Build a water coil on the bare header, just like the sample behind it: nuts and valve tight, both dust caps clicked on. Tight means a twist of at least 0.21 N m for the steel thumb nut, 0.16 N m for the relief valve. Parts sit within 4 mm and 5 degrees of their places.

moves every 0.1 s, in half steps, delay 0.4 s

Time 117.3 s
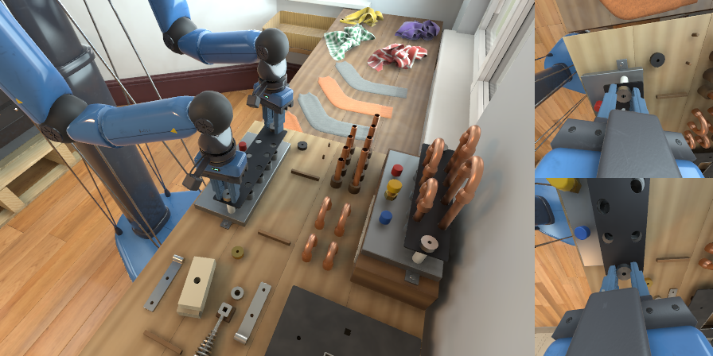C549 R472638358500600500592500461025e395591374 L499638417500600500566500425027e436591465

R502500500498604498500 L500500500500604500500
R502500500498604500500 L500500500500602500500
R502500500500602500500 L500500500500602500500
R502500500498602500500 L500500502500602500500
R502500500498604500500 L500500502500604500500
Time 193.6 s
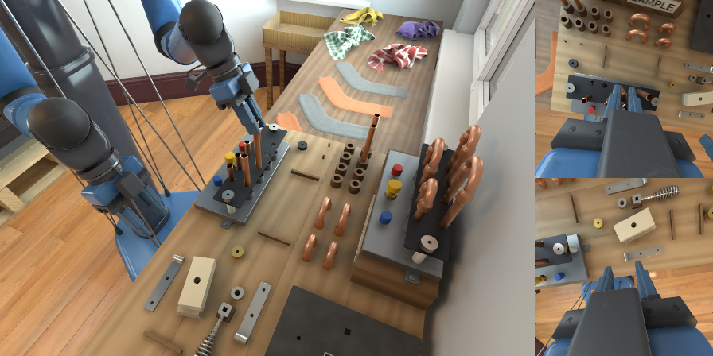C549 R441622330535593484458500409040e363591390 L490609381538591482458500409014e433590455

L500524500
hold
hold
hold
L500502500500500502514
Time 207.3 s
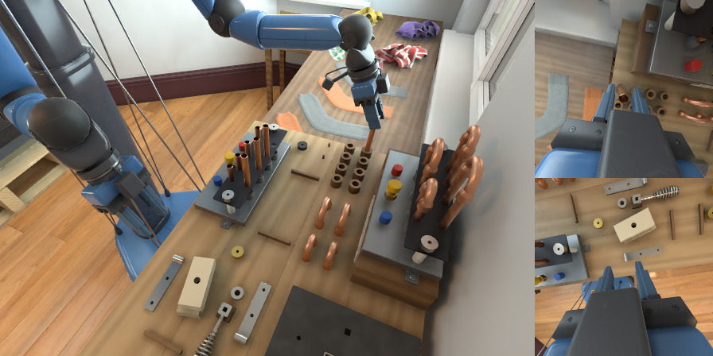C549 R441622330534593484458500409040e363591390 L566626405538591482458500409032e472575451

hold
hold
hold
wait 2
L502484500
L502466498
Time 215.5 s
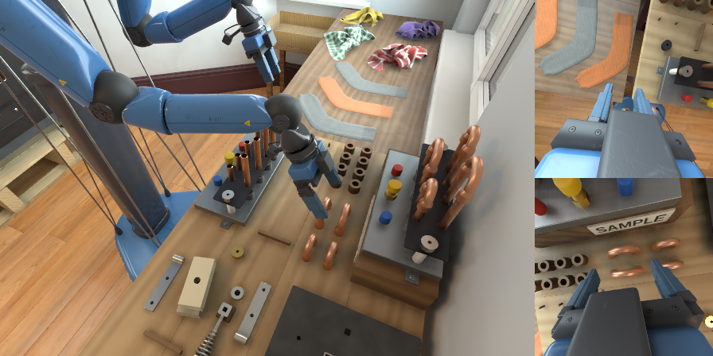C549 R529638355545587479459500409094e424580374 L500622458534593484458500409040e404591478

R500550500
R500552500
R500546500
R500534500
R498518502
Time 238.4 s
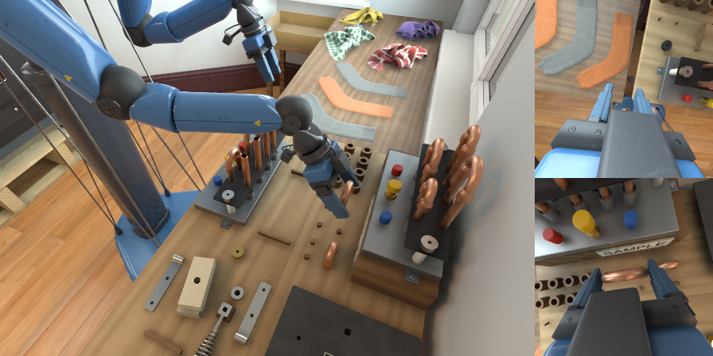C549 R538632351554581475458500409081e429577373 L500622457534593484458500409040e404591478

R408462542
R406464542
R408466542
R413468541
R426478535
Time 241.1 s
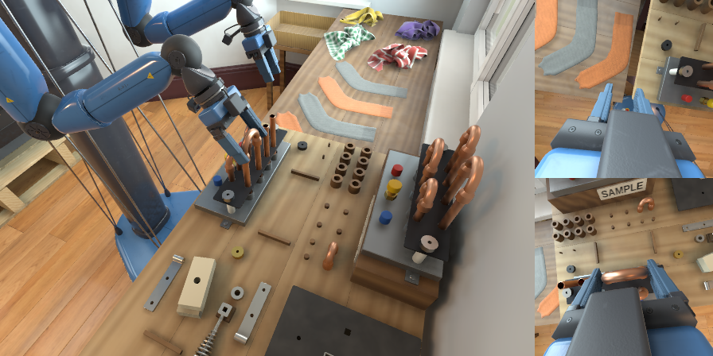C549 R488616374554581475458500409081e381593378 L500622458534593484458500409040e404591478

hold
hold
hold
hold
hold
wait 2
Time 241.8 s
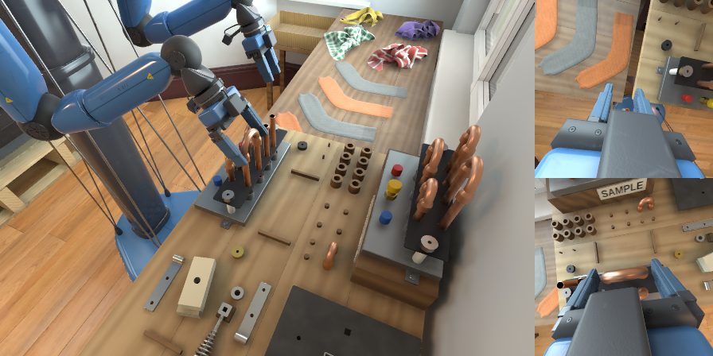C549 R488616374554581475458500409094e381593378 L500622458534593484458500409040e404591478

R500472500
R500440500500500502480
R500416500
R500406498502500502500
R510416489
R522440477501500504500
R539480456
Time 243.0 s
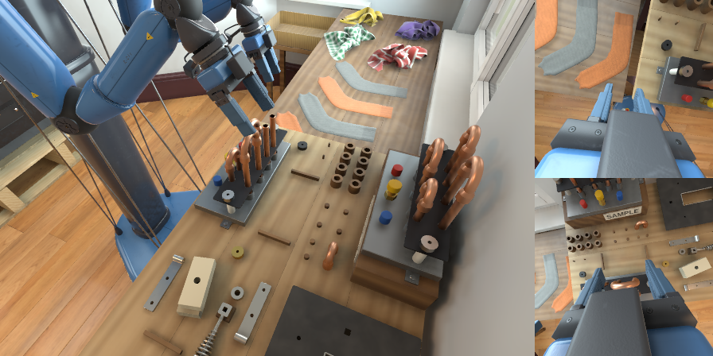C549 R494593367551582476459499409074e398591379 L500622458534593484458500409040e404591478

R566542427502500502500
R564544427
R564544425502500502500
R562548429
R552564441
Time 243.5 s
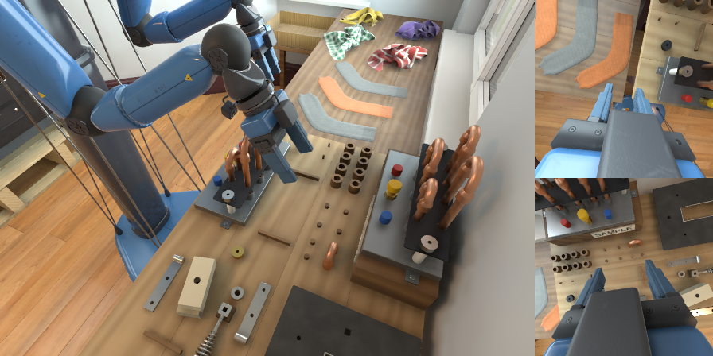C549 R512604347549584477458499409074e410587373 L500622458534593484458500409040e404591478

R537582459500500502500
R518592478502500502500
R505592495
R498578502500500500500
R498556502
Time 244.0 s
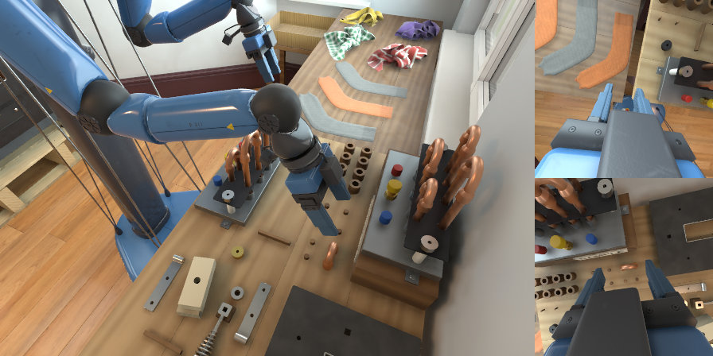C549 R528620329547586478458499409074e424579364 L500622457534593484458500409040e404591478

R498530502
hold
hold
hold
R500518502
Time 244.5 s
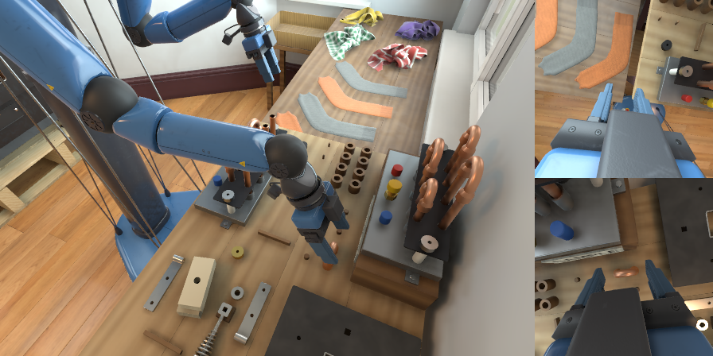C549 R530640327545586478458499409074e427576362 L500622458534593484458500409040e404591478

R502536502502500500500
R500544500
R500546500
R500542500
R500530500
R498516500
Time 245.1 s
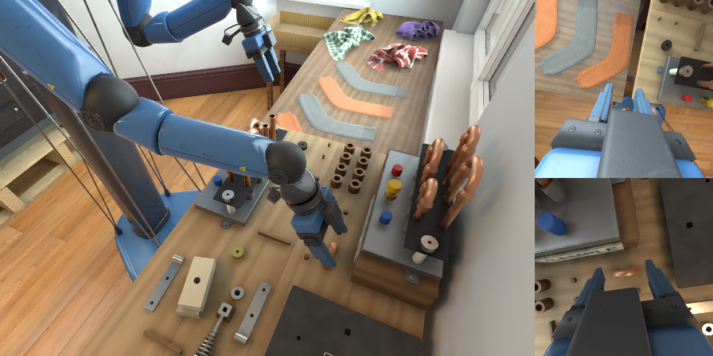C549 R530644327546586479458500409074e429575362 L500622458534593484458500409040e404591478

R498504500
hold
R498500502500500502460
R500500502500500500460
R502500500500500500460
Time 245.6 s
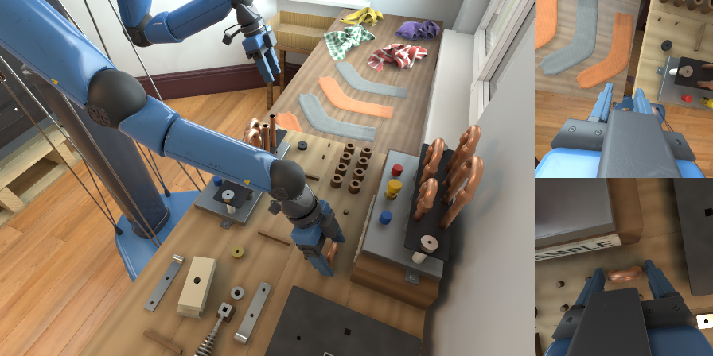C549 R530654327546586479458500409074e432572361 L500622458534593484458500409040e404591478

R500500500500500500460
R500498500500500500490
R498500500500500500490
R500498500500500500490
hold
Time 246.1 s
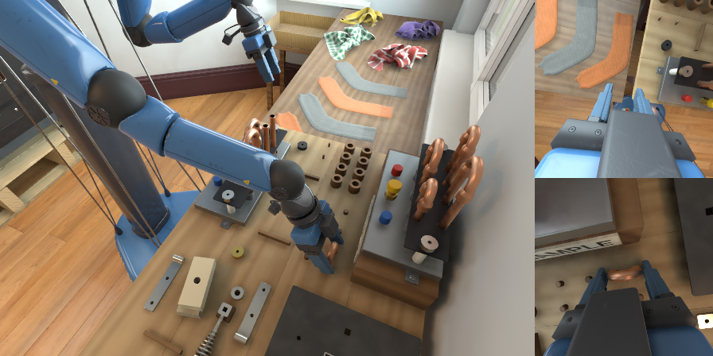C549 R530654327545587479458500409062e433572361 L500622458534593484458500409040e404591478

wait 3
R500492500
R502486498
R502484498
R500482500
R498484502
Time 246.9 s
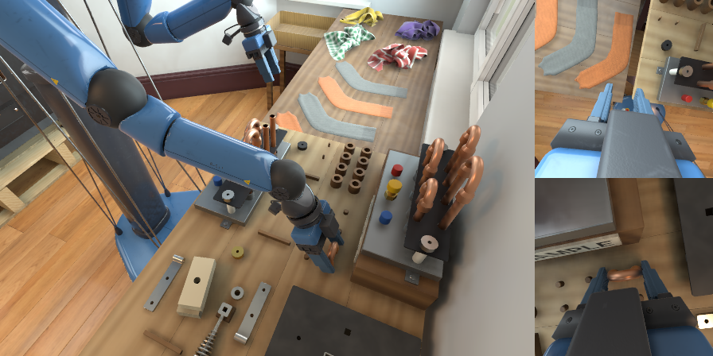C549 R530654327545587479458500409060e433572361 L500622458534593484458500409040e404591478

R500482500
R500470500
R500452500
R500428500
R500408502
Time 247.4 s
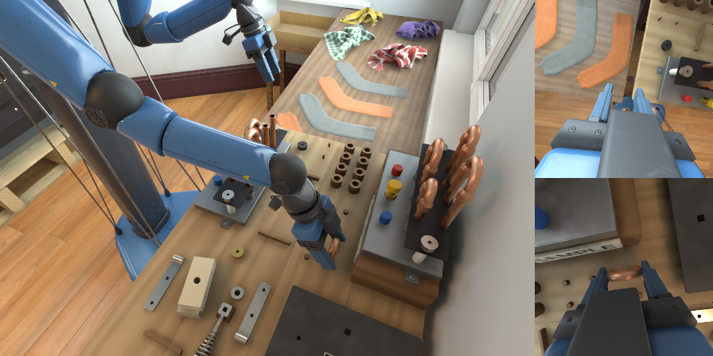C549 R530649327545587479458500409060e431574361 L500622458534593484458500409040e404591478

R494402511
R488406524
R475430553
R465454578
R459468591
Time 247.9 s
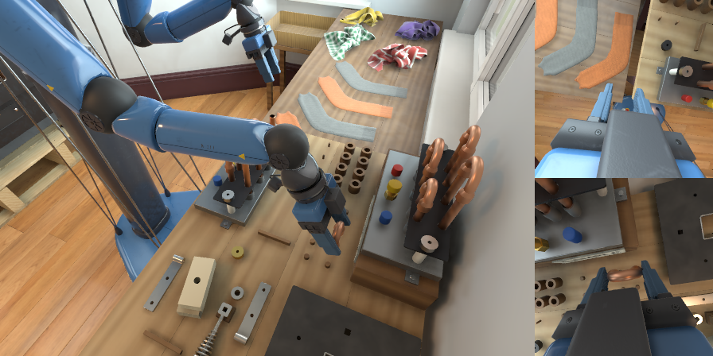C549 R530631327546587479458500409060e427577363 L500622458534593484458500409040e404591478

R459474593
R459476595
R457476594
R457476594
R459478593
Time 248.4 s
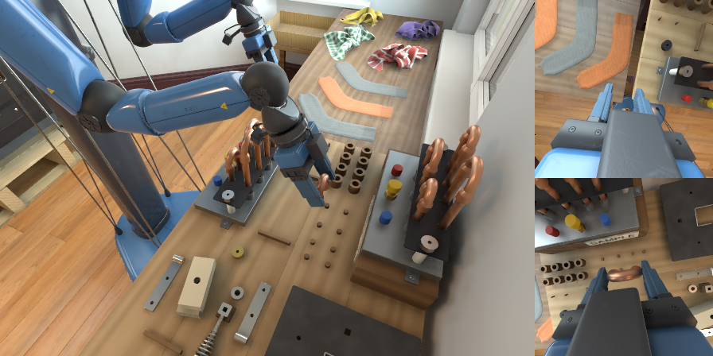C549 R521615345546586479458500409060e419582370 L500622458534593484458500409040e404591478

R459476593
R457476594
R457476592
R460480589
R467496578
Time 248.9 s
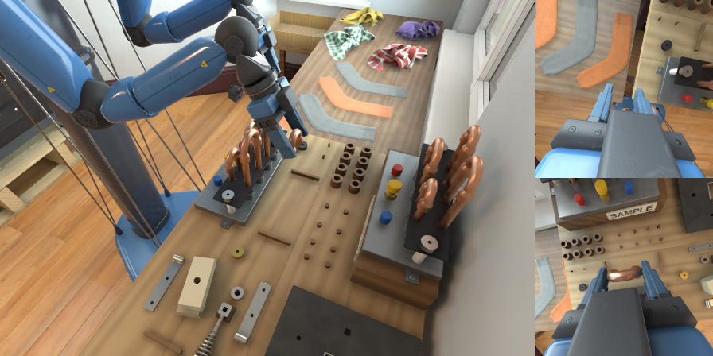C549 R510609371545587479458500409060e410587379 L500622458534593484458500409040e404591478

R474514561
R484528536
R494534513
R498524502
R500512500
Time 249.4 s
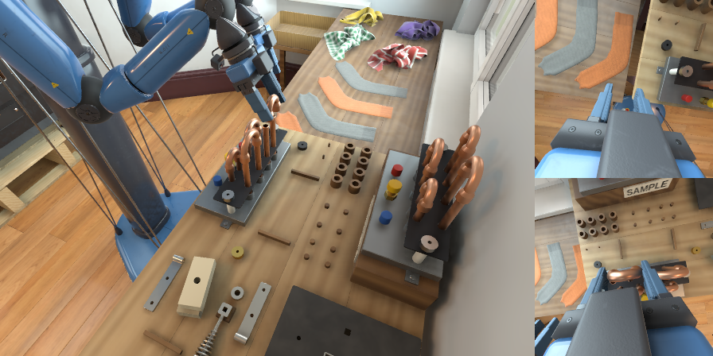C549 R499605394545587479458500409060e404589385 L500622458534593484458500409040e404591478

R500504502
hold
hold
hold
hold
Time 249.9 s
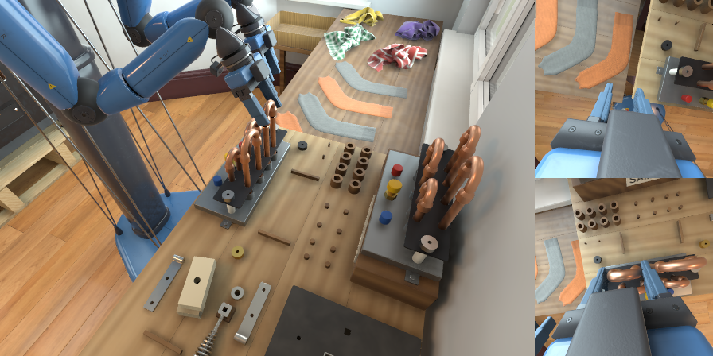C549 R498611397545587479458500409060e401590386 L500622457534593484458500409040e404591478

R500502500
R500504500
R500512500
R500518500
R498522500
R498520500
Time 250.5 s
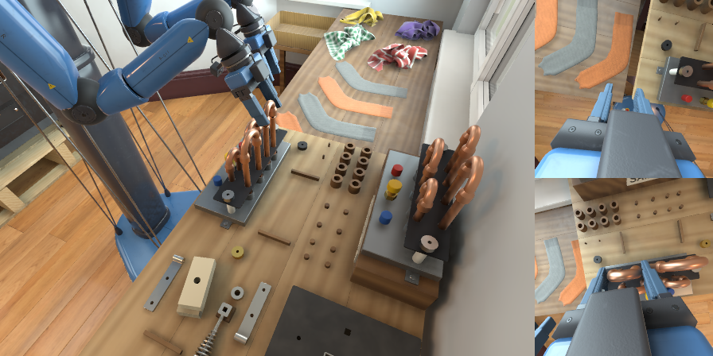C549 R498611397545587479458500409060e401590386 L500622458534593484458500409040e404591478

R500512500
R500504500
hold
hold
R500502500500500500514
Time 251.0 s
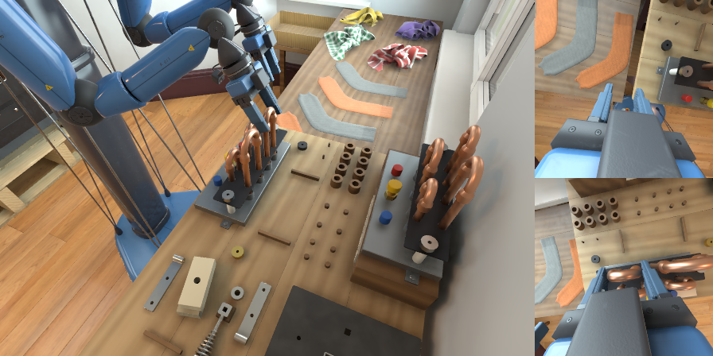C549 R497616397545587479458500409060e399590385 L500622458534593484458500409040e404591478

hold
hold
hold
hold
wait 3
R500472500
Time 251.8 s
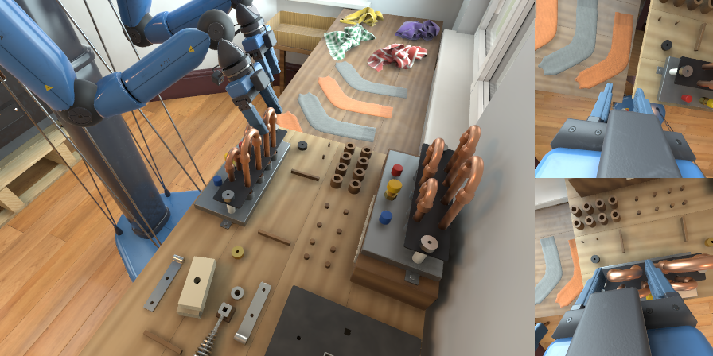C549 R497616397545587479458500409074e399590385 L500622458534593484458500409040e404591478

R498444500500500502500
R496422499
R493416493501500504500
R478440472
R459470451502500502500
R444498434501500504500
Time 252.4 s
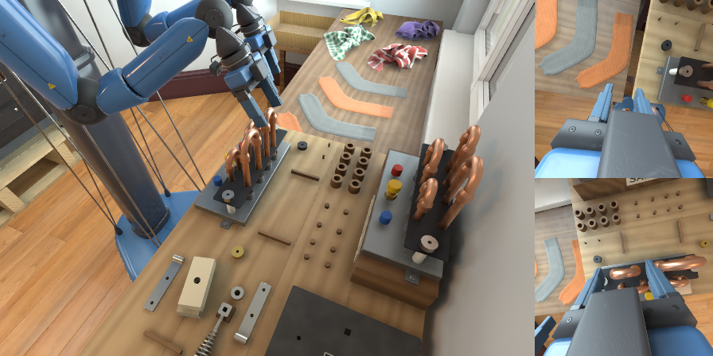C549 R497608397545587479458500409074e401590386 L500622458534593484458500409040e404591478

R435514425501500504500
R434522421501500504500
R434524421
R433524423501502504500
R433524425
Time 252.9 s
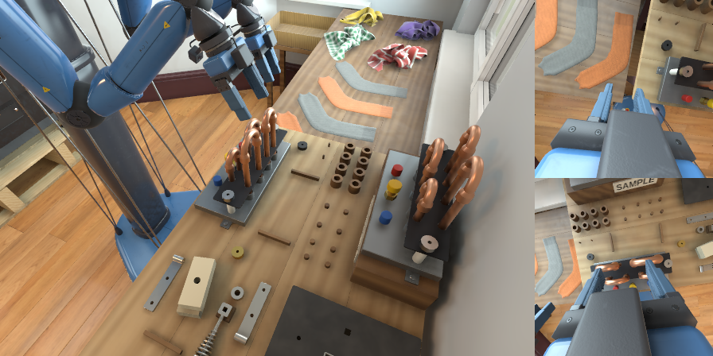C549 R487598385542589481459500409074e400590383 L500622458534593484458500409040e404591478

R435524423499500504500
R433522423499500504500
R433522423501500504500
R433524423
R433524423499500504500
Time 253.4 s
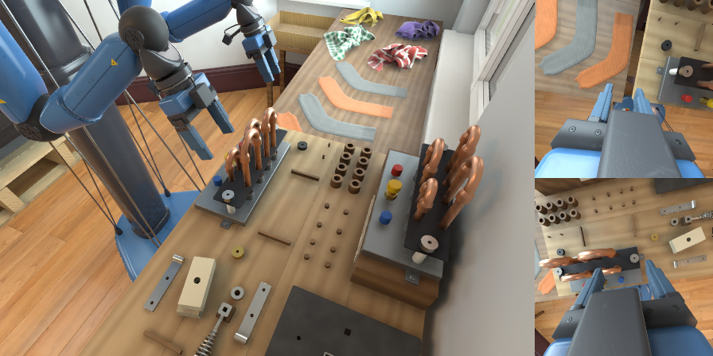C549 R469605364539590482458500409074e380593378 L500622458534593484458500409040e404591478

R435524423499502504500
R441530428501502504500
R447538439
R466542460499500504500
R485540481
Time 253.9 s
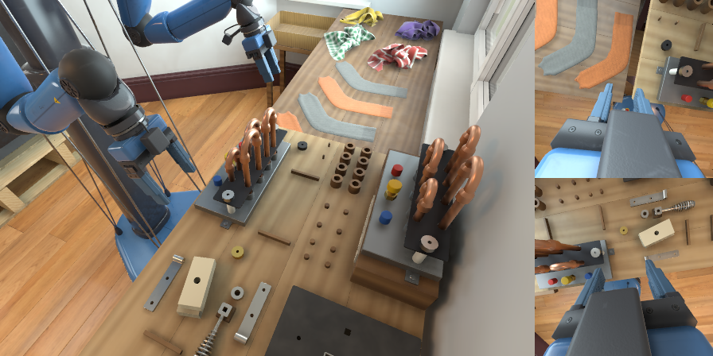C549 R451611342536592484459500409074e365592383 L500622458534593484458500409040e404591478

R495526493
hold
hold
hold
hold
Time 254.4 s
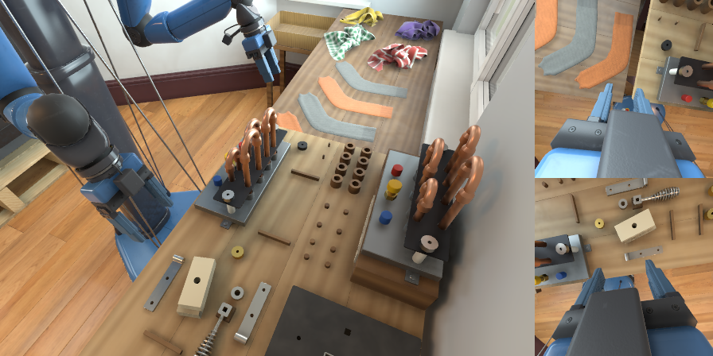C549 R441621331534593484459500409074e364592389 L500622458534593484458500409040e404591478

hold
hold
hold
hold
hold
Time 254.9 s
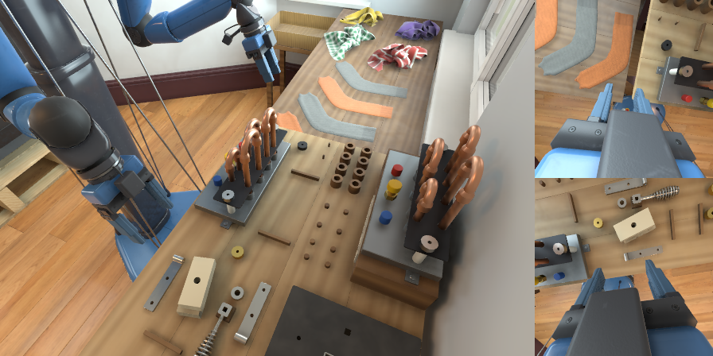C549 R441622331534593484458499409074e363591390 L500622458534593484458500409040e404591478

hold
hold
hold
hold
hold
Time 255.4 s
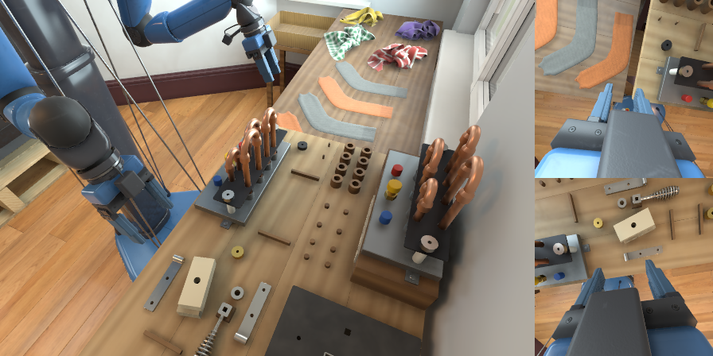C549 R441622331534593484458499409074e363591390 L500622458534593484458500409040e404591478

done
